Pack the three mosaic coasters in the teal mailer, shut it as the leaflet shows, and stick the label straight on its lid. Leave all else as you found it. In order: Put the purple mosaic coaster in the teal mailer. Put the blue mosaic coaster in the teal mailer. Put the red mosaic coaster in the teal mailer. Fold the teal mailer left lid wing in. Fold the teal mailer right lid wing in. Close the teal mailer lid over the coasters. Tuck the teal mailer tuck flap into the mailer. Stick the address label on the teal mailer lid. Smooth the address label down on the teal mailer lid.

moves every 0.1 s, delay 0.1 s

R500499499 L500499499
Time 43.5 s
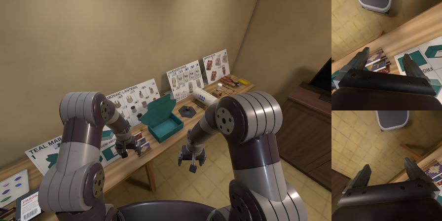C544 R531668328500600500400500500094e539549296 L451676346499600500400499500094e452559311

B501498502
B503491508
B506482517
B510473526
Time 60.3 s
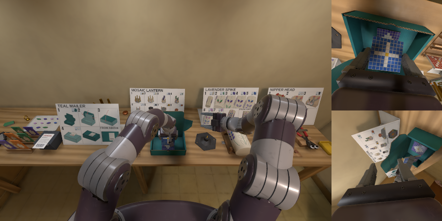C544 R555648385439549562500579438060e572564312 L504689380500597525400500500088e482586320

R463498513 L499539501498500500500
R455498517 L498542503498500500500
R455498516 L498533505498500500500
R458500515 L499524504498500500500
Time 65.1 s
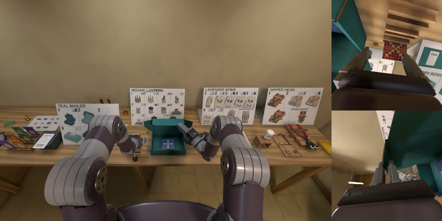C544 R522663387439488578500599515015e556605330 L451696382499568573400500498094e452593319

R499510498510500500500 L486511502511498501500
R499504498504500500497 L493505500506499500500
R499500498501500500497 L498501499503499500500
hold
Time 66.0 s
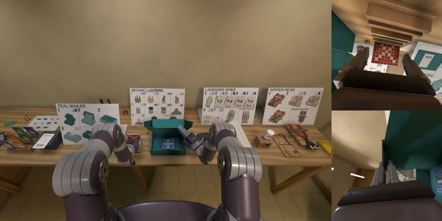C544 R522666386439478576500596528012e556612330 L447700383496557582400500495094e450600320

R501484505485500500532 L500505514
R508478501482499499500 L500506517
R517478493481499500506 L500505515
R523483488482501502500 L501503509
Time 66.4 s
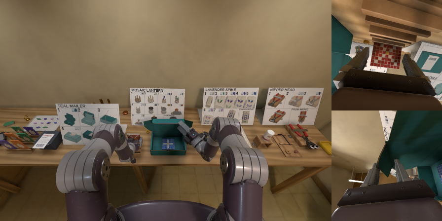C544 R524660387439494579500600508050e559594326 L447703388496557582400500495094e450604322

R524488487483502505500 L501500504500500500489
R523493489484502508500 L500499501
R521497490484503509500 L499499501
R520499491484504509500
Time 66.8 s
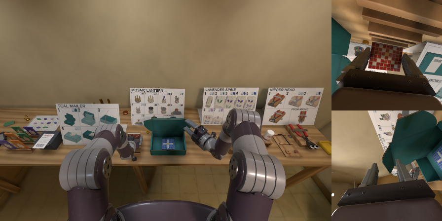C544 R534656383441508580491598483050e565583321 L447703391496557582400500495088e450604323

R520499492484504509500 L500496500
R520499492484503509500 L500484500
R520498491485503509500 L502472500500500500500
R519498491485504509500 L508471498494501499500
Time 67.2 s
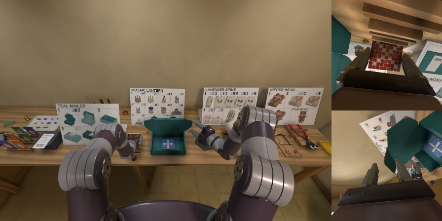C544 R543656379443520580477589462050e571577317 L447699391496558582400500495088e450599321

R518499492485504509500 L514477496486502499500
R515501495484504509500 L518482495482502498500
R512501498484504509500 L520484494481503498500
R509502501484505508500 L521485492481503498500
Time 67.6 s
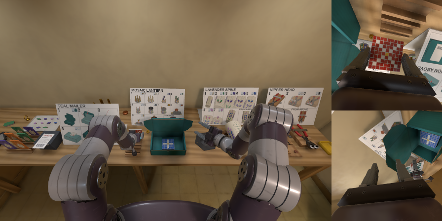C544 R550656377445530578462575445050e574572314 L452690389499572569400501497088e453585319

R506502503485506507503 L524487490480503498500
R503502506485508506500 L536489487480503497500
R500503509485509506500e494494501 L547492484481503496500e521493496
R497505511485509506500e489494504 L554496483482502497500
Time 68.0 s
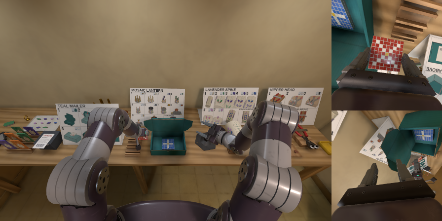C544 R552657379448541575449556435053e572568313 L464686385504589546400504501088e460578318

R495505513485509505505 L558499485484502498500
R494505514485509505500 L558503490489501499500
R492506515485509506500 L557506494493500500500
R492506515485510506500 L556506497495500502500
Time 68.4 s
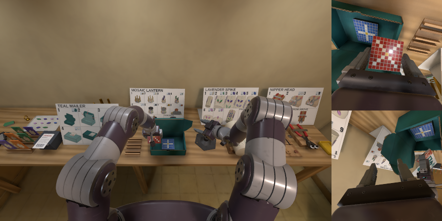C544 R550660385454553571436536432058e567567316 L487686380505596528400505501088e473581319

R493504514487509505500 L552505497497499504500
R495502508492506503500 L533503498499499503500
L512500498500500501500
hold
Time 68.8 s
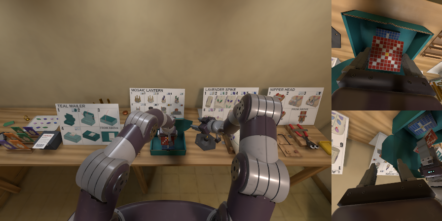C544 R547662390457560567427520435058e563567317 L504688380500597524400500499088e482586319

R498498498500500499500
R499499499
hold
hold
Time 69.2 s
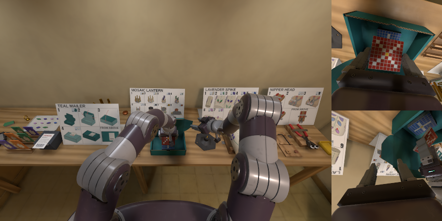C544 R548662390458561567427521435058e563566317 L504688380500597524400500499088e482586319

hold
R496502505494503503504 L499519500
R492504511488507505506 L499537502499500500500
R490506515485509506500 L499540504498500500500
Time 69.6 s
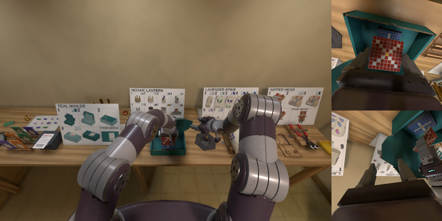C544 R547662392458563565425515436064e562567320 L504694380500597523400500499088e483592322

R492505515486509505500 L500529505497500499500
R495503508491506503500 L500520504497500499500
L499517502497500499500
L499513502497500500500
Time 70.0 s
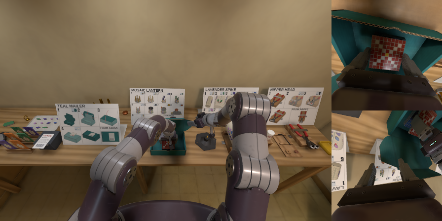C544 R544665396460571558418500443064e560568321 L505705382500598519400500499088e484602325

L500512501498500500506
L500509500499500499500
L499504500
hold
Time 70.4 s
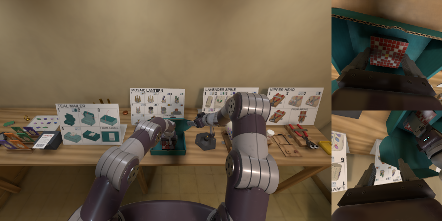C544 R544665396460571558418500443064e560568322 L505709383500599515400500499088e484606327

hold
hold
hold
L499499499500500500500
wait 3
L499499499501500500510
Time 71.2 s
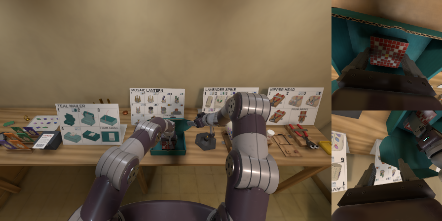C544 R544665396460571558418500443064e560568322 L504709383500599515400500499088e484606327

L499500500
hold
L500500499
L499491497501501498500
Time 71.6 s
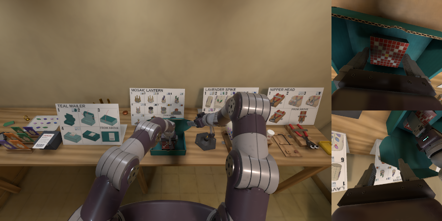C544 R544665396460571558418500443064e560568322 L505710383499599515400500499094e484606327

L497470492503501494500
L492453487505501493500
L483452481507501494500
R499498499500500500500 L472460478508501496500
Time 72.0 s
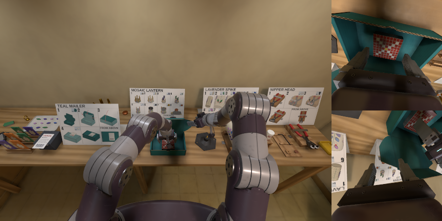C544 R544665396459571558418500443064e559568321 L501694378508597523400508502094e478588321

L459472477509500498500
L452481479510499500500
R499500499 L451483486514499501500
Re500501502 L453480494517500501500e473486474
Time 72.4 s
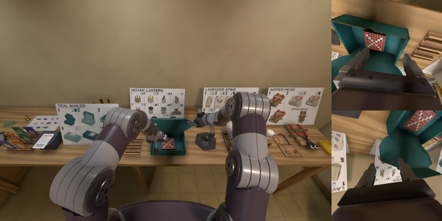C544 R544665397459571558418500443064e560568322 L484685371510592538401510503094e468574311

L454478499519499502500e475489475
L455477504519498504500e478492481
L460478510518499505500
L470480517515502506489
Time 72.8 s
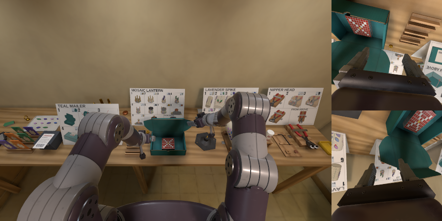C544 R544665397459571558418500443064e560568322 L467676372508579561400506505094e459570303

L483482523510509507500
L494484526505515507483
L501487527503518504500
L505488527502519501494
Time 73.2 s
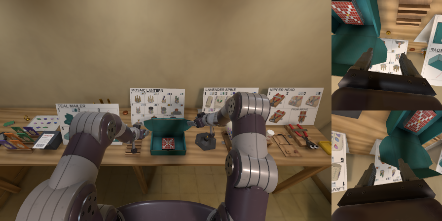C544 R544665397459571558418500443064e560568322 L464669383514573567403496524075e454570306

L506490524501519499500
L506490521501519497495
L505491517501518496500
L504493513501515496500
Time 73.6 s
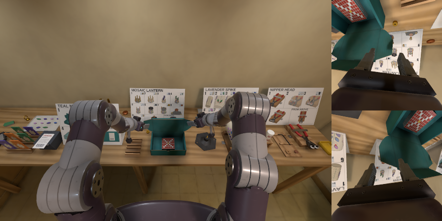C544 R544665396459571558418500443064e560568322 L466666392533572561413499549064e449569316

L503495507501510497500
hold
hold
hold
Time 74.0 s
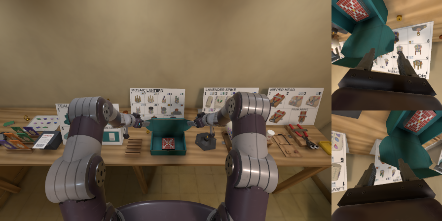C544 R544665396459571558418500443064e560568322 L467665394540571558418500557064e447570318

hold
R495506504 L505507505500501500500
R491514509501500500500 L510515509
R489519511 L513519512
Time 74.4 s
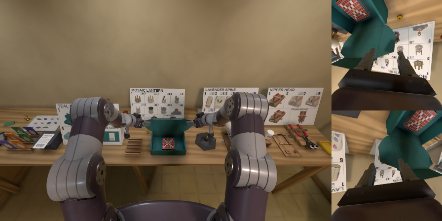C544 R543668399459571558418500443064e559571325 L469668397541571558418501557064e448573321

R490516510501501500488 L512517510501500500488
R494509502501505500500 L507510502501495500500
R498502492501510500484 L502502493501490500488
R499498486501513500500 L500499486500487500500
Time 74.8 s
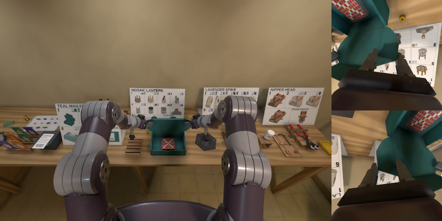C544 R540673399464570561414501449040e556574325 L471673398537570561414500552041e451576321

R496498485500513500489 L503498484500486500489
R494499486500514500500 L505499485500485500500
R492500487500516500492 L507500487500484500491
R491500488500517501500 L508500487500484500500
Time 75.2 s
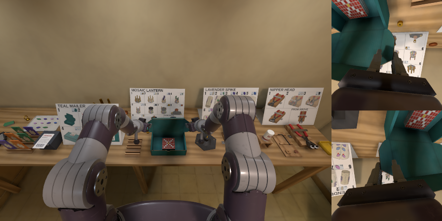C544 R539673395478570568405501469022e550571322 L473673393523570567405500532022e457575315

R489499489500517501493 L510499488500484500494
R487499491500517500500 L512499490500482500500
R487499493500518500500 L513500492500481500500
R488499495500517500500 L512500494499483500500
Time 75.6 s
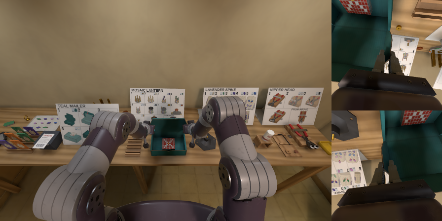C544 R534673392495570571400500493016e541570320 L477673390505570571400500507016e465576310

R490499497500515500500 L509500495499486500500
R494499498500509500500 L505500497500491500500
R497499499500503500497 L502500498500496500497
R499498499501500500497
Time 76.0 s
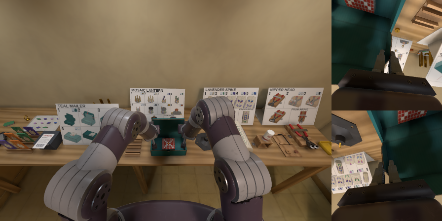C544 R532673391505570571400500507013e535570319 L480673389496570571400501493015e471575311

R499498499501500500487 L501500498500500500485
hold
L499499499
hold
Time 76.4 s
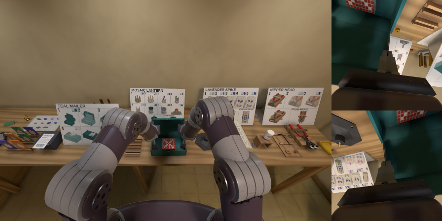C544 R531673391505570571400500507002e535570319 L480673389496570571400501494002e471575311

hold
R501503492505501501500 L498503491505499500500
R501508484510501501500 L498508483511498500500
R500513478514501501500 L498513477514498500500
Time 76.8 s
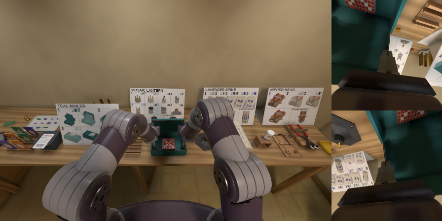C544 R531674388505563577400499507002e534572319 L480674386496564577400502494002e471577309

R500517477514501502500 L497518476514499500500
R500523477514501502500 L497523476515499500500
R500527479513500502500 L497527478514499499500
R500531483513500502500 L497531481513499499500
